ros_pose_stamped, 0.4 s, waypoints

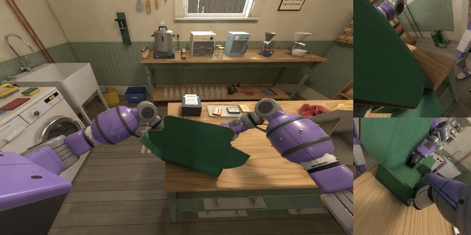R 510 -57 929, 0 2 -100, -24 97 2, 0, tips 18 45 123, 20 65 125, 7 45 63, -12 69 116. L 400 141 915, 0 0 -100, -5 100 0, 0, tips 11 -38 124, 18 -47 124, 6 -45 63, -10 -43 56. Base. Head 20 42. Camera 138 29 1379, 69 26 -67, 35 -94 0
right_pose: {position: {x: 0.5097, y: -0.0573, z: 0.9293}, orientation: {x: -0.119, y: 0.993, z: 0.009, w: 0.000}}
right_gripper: {position: 0.0000}
right_thumb: {thumb_x: 0.0176, thumb_y: 0.0449, thumb_z: 0.1225}
right_index: {index_x: 0.0201, index_y: 0.0650, index_z: 0.1252}
right_middle: {middle_x: 0.0066, middle_y: 0.0450, middle_z: 0.0626}
right_ring: {ring_x: -0.0117, ring_y: 0.0694, ring_z: 0.1162}
left_pose: {position: {x: 0.4004, y: 0.1413, z: 0.9151}, orientation: {x: 0.023, y: -1.000, z: -0.001, w: 0.000}}
left_gripper: {position: 0.0000}
left_thumb: {thumb_x: 0.0114, thumb_y: -0.0379, thumb_z: 0.1237}
left_index: {index_x: 0.0178, index_y: -0.0474, index_z: 0.1241}
left_middle: {middle_x: 0.0064, middle_y: -0.0447, middle_z: 0.0631}
left_ring: {ring_x: -0.0099, ring_y: -0.0429, ring_z: 0.0556}
base: {forward: 0.0000, left: 0.0000, turn_left: 0.000}
head: {pan: 0.355, tilt: 0.738}

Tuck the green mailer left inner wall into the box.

right_pose: {position: {x: 0.5093, y: -0.0564, z: 0.9293}, orientation: {x: -0.123, y: 0.992, z: 0.009, w: -0.001}}
right_thumb: {thumb_x: 0.0186, thumb_y: 0.0594, thumb_z: 0.1158}
right_index: {index_x: 0.0201, index_y: 0.0570, index_z: 0.1228}
right_middle: {middle_x: 0.0064, middle_y: 0.0448, middle_z: 0.0638}
right_ring: {ring_x: -0.0116, ring_y: 0.0711, ring_z: 0.1167}
left_pose: {position: {x: 0.4009, y: 0.1407, z: 0.9150}, orientation: {x: 0.023, y: -1.000, z: -0.001, w: 0.000}}
left_gripper: {position: 0.0005}
left_thumb: {thumb_x: 0.0202, thumb_y: -0.0681, thumb_z: 0.1096}
left_index: {index_x: 0.0222, index_y: -0.0224, index_z: 0.1095}
left_middle: {middle_x: 0.0064, middle_y: -0.0448, middle_z: 0.0631}
left_ring: {ring_x: -0.0099, ring_y: -0.0430, ring_z: 0.0555}
head: {pan: 0.357, tilt: 0.737}
